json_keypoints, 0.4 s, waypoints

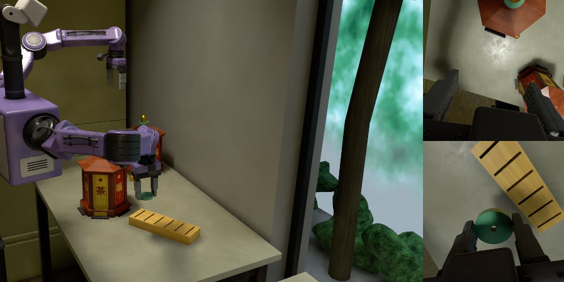R 375 -293 169, 1 -1 -100, 99 -17 1, 51. L 580 259 437, 0 0 -100, 0 -100 0, 94. Base. Camera -452 -1529 885, 64 70 -32, 75 -66 5
{"right": {"points": [373.9, -292.6, 289.1, 340.0, -287.3, 168.7, 409.7, -299.5, 169.4]}, "left": {"points": [580.6, 259.6, 557.0, 580.4, 202.4, 437.1, 580.3, 316.4, 436.9]}, "base": [0.0, 0.0, 0.000]}

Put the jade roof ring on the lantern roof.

{"right": {"points": [369.7, -143.7, 373.1, 337.2, -137.6, 253.1, 402.8, -149.1, 253.2]}, "left": {"points": [580.6, 260.0, 557.0, 580.3, 202.6, 437.1, 580.2, 316.6, 436.8]}}
